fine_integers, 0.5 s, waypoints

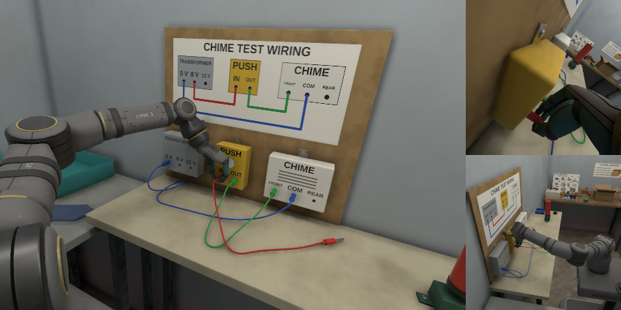R 565 5 948, 22 3 -98, -8 -100 -5, 11, tips 10 26 104, 17 51 107, 4 50 105. Base. Camera -18 -270 1243, 88 35 -33, 40 -91 9
56460,507,94750,-30830,1309,-3401,1149,983,2645,10411,1738,5145,10678,406,4963,10506,0,0,0

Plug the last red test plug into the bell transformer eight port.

51514,607,98104,-30537,-1457,-1352,2561,1180,2031,10409,1736,5827,10498,405,5790,10488,-32,22,-2
